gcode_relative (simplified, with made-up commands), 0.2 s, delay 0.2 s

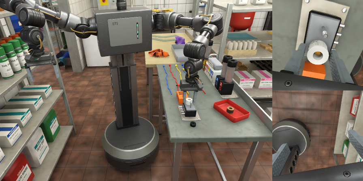R 376 -482 259, 0 0 -100, 0 -100 0, 110. L 549 253 76, 0 0 -100, -27 -96 0, 44. Base. Camera 1327 -231 660, -84 20 -50, 25 97 -4

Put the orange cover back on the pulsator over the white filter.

T2 G91 G1 X-2.0 Y0.7 Z3.8 A0.0 B0.0 C0.0 S50.3
